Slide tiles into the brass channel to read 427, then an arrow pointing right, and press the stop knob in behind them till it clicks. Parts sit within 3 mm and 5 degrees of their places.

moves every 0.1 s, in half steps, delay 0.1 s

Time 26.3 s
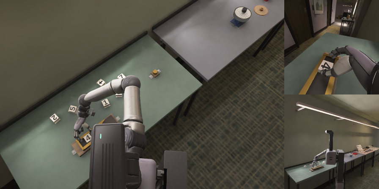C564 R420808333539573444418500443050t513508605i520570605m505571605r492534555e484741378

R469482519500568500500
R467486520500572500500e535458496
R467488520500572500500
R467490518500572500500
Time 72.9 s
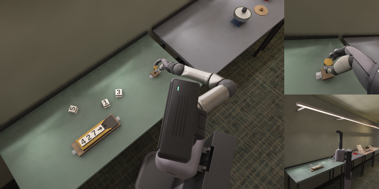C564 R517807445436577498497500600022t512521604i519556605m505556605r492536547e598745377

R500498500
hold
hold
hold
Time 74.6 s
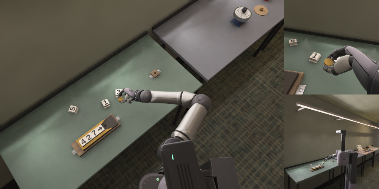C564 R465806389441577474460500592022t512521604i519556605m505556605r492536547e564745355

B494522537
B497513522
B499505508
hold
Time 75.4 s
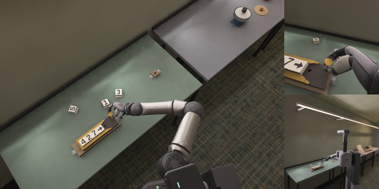C564 R452807364446577466447500585022t512521604i519556605m505556605r492536547e557745346

hold
hold
R498500490500494500500
R496500480500490500500
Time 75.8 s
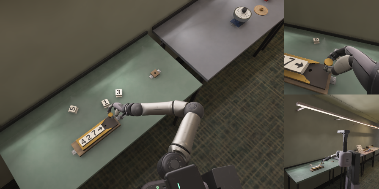C564 R452807364445577466447500585022t512521604i519556605m505556605r492536547e557745346

R493502468500482500500
R490504461500478500500
R488506462500478500500
R491504469500482500500
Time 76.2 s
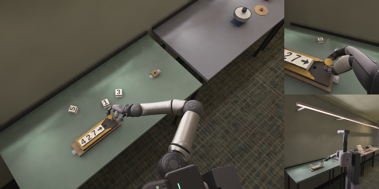C564 R451807360449577461440500580022t512521604i519556605m505556605r492536547e555741347

R494502481500488500500
hold
hold
hold
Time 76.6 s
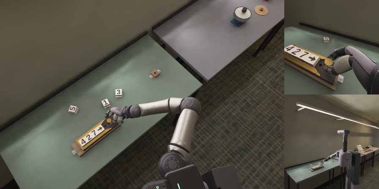C564 R450808356452576457433500575022t512521604i519556605m505556605r492536547e552738349

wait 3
R495500493502500499500
R486502488
R476506480503500497500
R468510475
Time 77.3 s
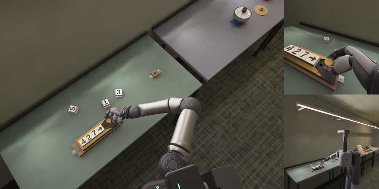C564 R450808355452577457433500575022t512521604i519556605m505556605r492536547e551739349

R470514476503500497500
R477516481
R489516489
R496516495
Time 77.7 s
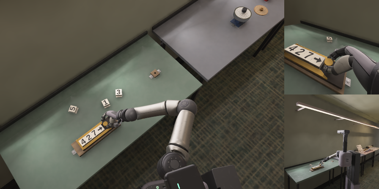C564 R445811351454578458433500575022t512521604i519556605m505556605r492536547e549745349

R499512498
R499508498
hold
hold
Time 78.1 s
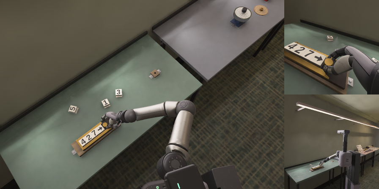C564 R444813351454578458433500575022t512521604i519556605m505556605r492536547e548747349

hold
R499502498t501511497i500496499m501494498
R499504498t500504500i500498500m500498500
Rt500499500i500501500m500501500
R501496497t500498500i500502500m499502500
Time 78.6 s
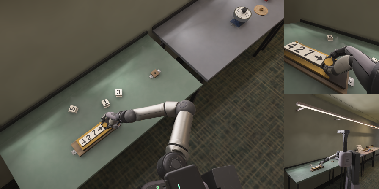C564 R444814351454578458433500575022t512521604i520556605m505556605r492536547e548748349

R501484497501500497500t500497500i500504500m500503500
R501474497505500496500t500496500i500505500m500504500
R500470494508500492500m500504500
R501472487512500486500t500498500i500502500r500499504
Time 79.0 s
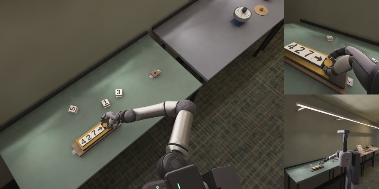C564 R445812351455579459433500575029t512517605i520560605m505559606r492536547e548746349

R506478478513500484500i500501500r500499505e504490500
R507486471515500483500r500500506
R508496473515500485500t501500500m501501499r500499505
R505504481515500485500r500499504
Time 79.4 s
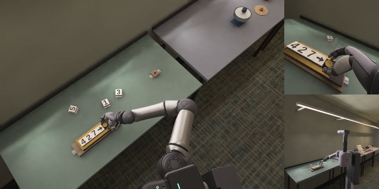C564 R446809349461585465433500575034t512515605i520562605m505562606r492535551e548744349

R502514488
R500522494
R499528498
R499532498
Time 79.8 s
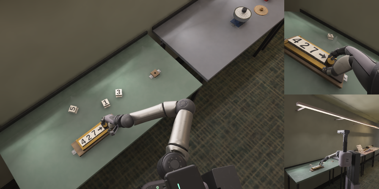C564 R446810346467590471433499575034t513515605i520562605m506562604r492534555e547744350

R500530500m499500502
Rm498501504
R501526497
Rm498502505
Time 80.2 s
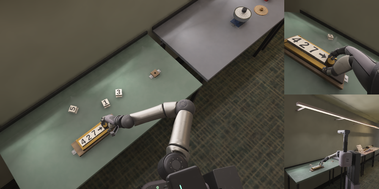C564 R446811347465590472433497574034t513515605i520562605m507562602r492534555e546745350

Rm498503506
R503524497
R505512496m497504507
R504500494m497505507
R503492497
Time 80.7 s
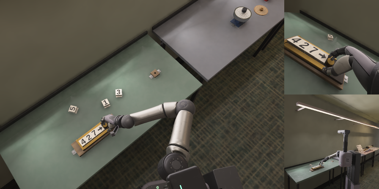C564 R446811347465590473433497575033t513515605i520562605m506561604r492534555e546745350

R498488501m498505504
R492492512m498504502
R488496522m499504500
R488504522m501499497
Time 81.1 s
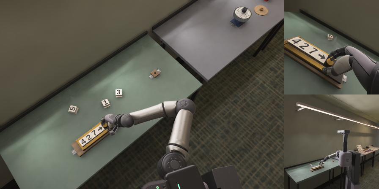C564 R446809347467590472433499575035t513515605i520562605m503565609r492534555e547743350

R492512516m502497496
R494522507
R496526502t500505500i500497500m501492498
R499524498i500496500m501494499
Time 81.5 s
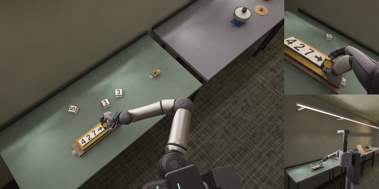C564 R444811351467590471433500575034t513516605i520562605m505563606r492534555e544743351

R499516498t500505500i500496500m500495500
Rt500505500i500496500m500498500
Rt500505500i500496500m500501500
Rt499500500i500496500
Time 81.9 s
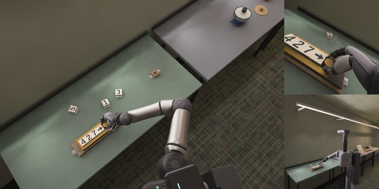C564 R444814351467590471433500575025t513520605i520558605m505557605r492534555e543744351

Rt500503499i500499500m500498500
Rt500508498i500497499m500495499r500500499
Rt501512497i499496499m500494499r500500497
R499496498t500509498i499497499m500496499
R499490498
